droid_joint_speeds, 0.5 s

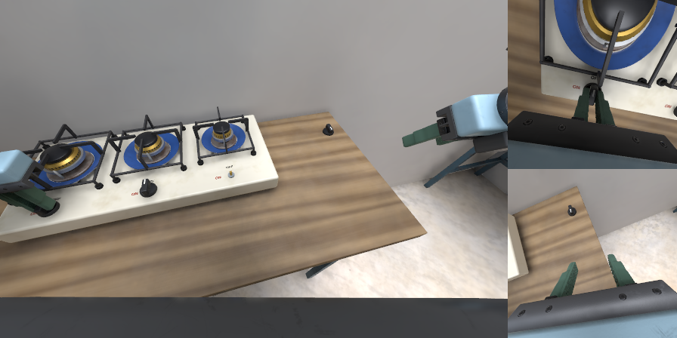R joints 123 76 -72 132 -98 87 51, 460 -324 177, 49 4 -87, 8 -100 0, 56. L joints 92 87 -54 125 -87 97 51, 373 423 84, 0 0 -100, 24 -97 0, 12. Torso joints 375. Base. Head 0 52. Camera 200 0 419, 62 0 -79, 0 -100 0

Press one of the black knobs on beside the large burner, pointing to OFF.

[0.00, -0.01, 0.00, -0.01, 0.00, 0.01, 0.00, 0.49, -0.05, 0.00, -0.04, -0.01, -0.05, -0.07, -0.01, 1.00, -0.001, 0.000, 0.000, 0.000, 0.00, 0.00]
